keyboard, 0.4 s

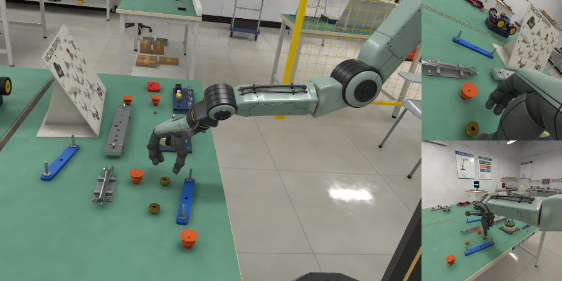R -57 567 874, -3 100 3, -81 -4 58, 45, tips 19 24 149, 31 88 150, 8 88 149, -13 48 79. Base. Camera 1432, 6 48 87, 99 -11 0

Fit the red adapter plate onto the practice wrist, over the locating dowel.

> d33 r41 w55 q9 z30 thumb 0 -12 0 index 0 12 0 middle 0 13 0
